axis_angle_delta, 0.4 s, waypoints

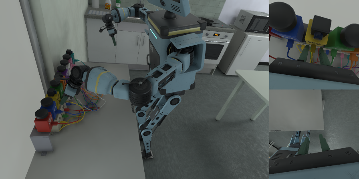R 311 -399 206, -32 28 -90, -6 -96 -28, 34. L 641 264 164, 51 -2 -86, -5 -100 0, 34. Base. Camera 456 965 798, -21 -76 -62, -98 17 13

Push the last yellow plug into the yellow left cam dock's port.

right position: 0.0 0.0 0.0
left position: -12.9 0.7 4.0; rotation: 0.05 1.00 0.01 15.7
